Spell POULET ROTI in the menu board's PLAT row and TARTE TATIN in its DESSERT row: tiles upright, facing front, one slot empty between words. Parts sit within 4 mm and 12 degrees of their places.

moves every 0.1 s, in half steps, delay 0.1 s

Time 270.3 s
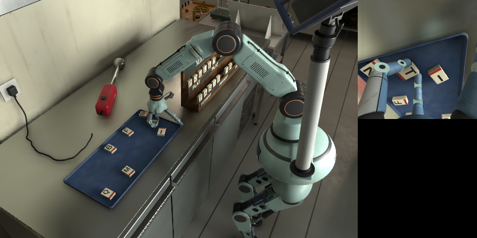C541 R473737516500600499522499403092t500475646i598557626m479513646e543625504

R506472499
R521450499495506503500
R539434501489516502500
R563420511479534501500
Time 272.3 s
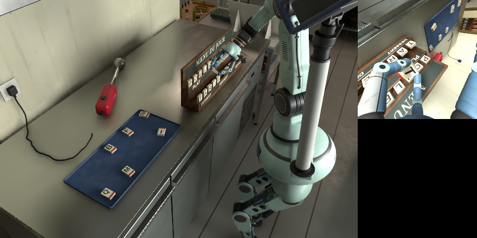C541 R547692563430567475429432518092t500475646i598557626m479513646e598596513

R568500592475562527500
R567504596476560531500
R565508598478556534500
R565516600479552536500
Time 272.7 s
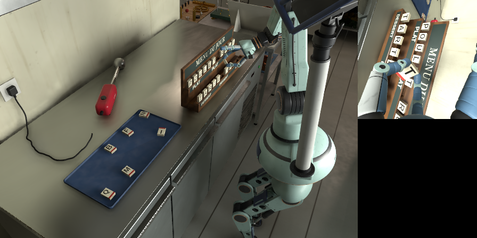C541 R561691584411546501463427558092t500475646i598557626m479513646e605600528

R562522601481550537500
R559532605482550539500
R553540603484548539500
R545552597485546538500
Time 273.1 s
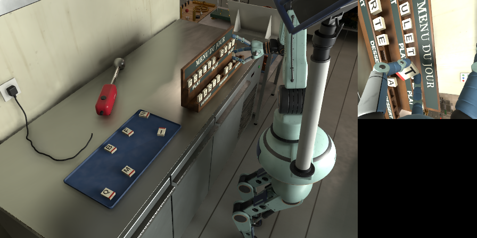C541 R575695608407522530508433574092t500475646i598557626m479513646e615611547

R536562591487544538500
R518566572488538534500
R500562553489530528500
R488546532494516517500
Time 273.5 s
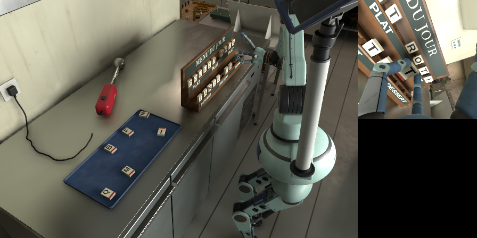C541 R582707626417503555546448572092t500475646i598557627m479513646e617628564

R484528515
R486514505500500502500
R493506502
hold
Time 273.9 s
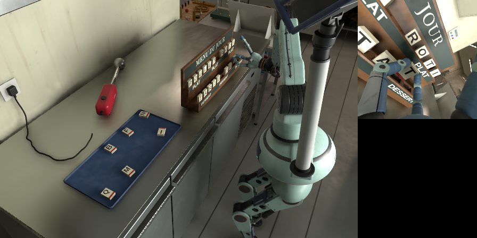C541 R580713630419499559552452571092t500475646i598557627m479513646e616633567

hold
hold
R498500500
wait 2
R500504500502496499500
R502506500504494499500
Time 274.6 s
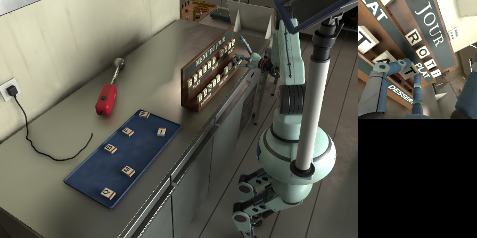C541 R580713630419499558551452571092t500475646i598557627m479513646e616633567

R502512500504494501500
R500518500502494500500
R500522500
R502522500
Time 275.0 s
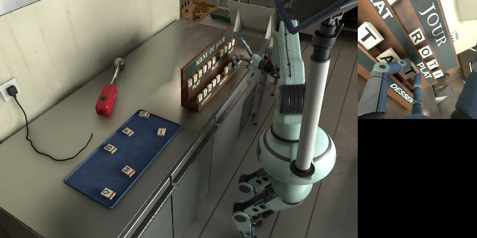C541 R580716630416498554548450572092t500475646i598557626m479513646e617637570

R500518500
R500510500
hold
hold
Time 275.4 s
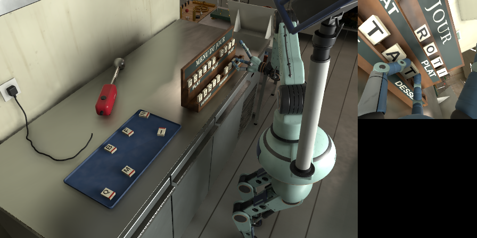C541 R580719630416498554548450572092t500475646i598557626m479513646e618639571

hold
Rt500497501m490506500
Rt500495501m489506499
Rt500494501m490506499
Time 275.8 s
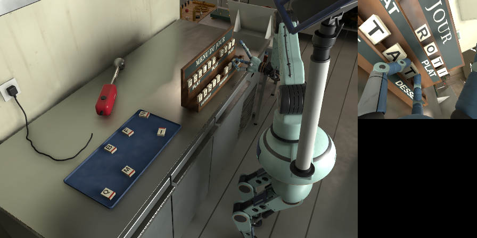C541 R580719630416498554548450572098t500473647i598557627m473516646e618639571

Rt500498500m494503500
Rt500501500m501500501
Rt500503500m503498501
hold
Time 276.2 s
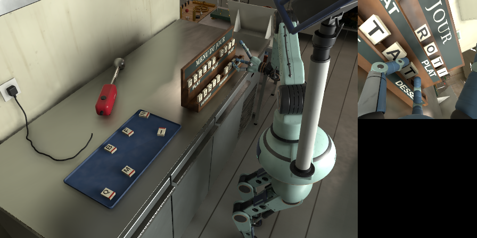C541 R580719630416498554548450572102t500472647i598557627m469518647e618639571

hold
hold
hold
R504500491498502500500
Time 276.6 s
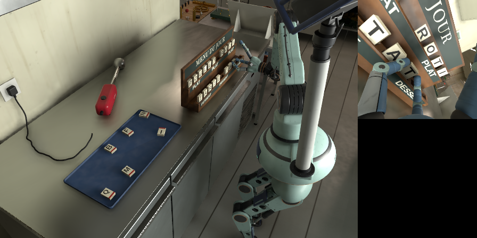C541 R580719630416498554548450572099t500473647i598557627m471517647e618639571

R506498477494502501500
R499494452485496501500
R486490429478488499500
R471486407470476495500
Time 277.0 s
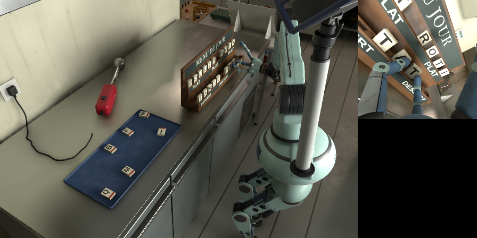C541 R580718620415503552546457578099t500473647i598557627m471517647e618633567

R458482391465464492500
R449480385464458487500
R443480384469456484500
R441480385476452482500
